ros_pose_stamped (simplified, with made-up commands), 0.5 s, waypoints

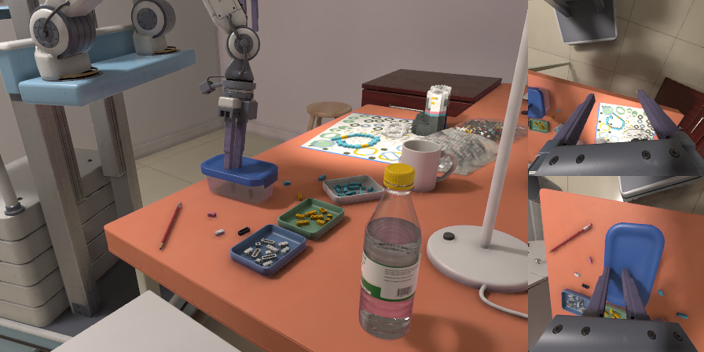R 681 -212 832, -6 -23 -97, 25 94 -24, 22. L 564 240 1062, 0 0 -100, 0 100 0, 80. Camera 1021 -972 1173, -31 86 -41, 95 32 -4
right_pose: {position: {x: 0.6808, y: -0.2123, z: 0.8317}, orientation: {x: -0.130, y: -0.984, z: 0.120, w: 0.014}}
right_gripper: {position: 0.0216}
left_pose: {position: {x: 0.5637, y: 0.2400, z: 1.0618}, orientation: {x: 0.000, y: 1.000, z: 0.000, w: 0.000}}
left_gripper: {position: 0.0800}

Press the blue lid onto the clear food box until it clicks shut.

right_pose: {position: {x: 0.6808, y: -0.2123, z: 0.8157}, orientation: {x: -0.130, y: -0.984, z: 0.121, w: 0.014}}
right_gripper: {position: 0.0218}
left_pose: {position: {x: 0.5638, y: 0.2402, z: 1.0618}, orientation: {x: 0.000, y: 1.000, z: 0.000, w: 0.000}}
